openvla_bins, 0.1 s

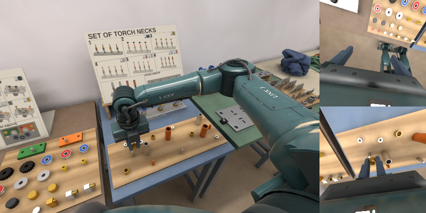R -93 141 511, 0 76 65, 92 -25 29, 18. L -448 169 183, 0 76 65, 91 -27 31, 110. Base. Head -24 41. Camera 1315, 0 -76 -65

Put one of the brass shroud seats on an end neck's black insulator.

123 112 132 128 128 128 22 128 128 128 128 128 128 255 128 128 128 128 128
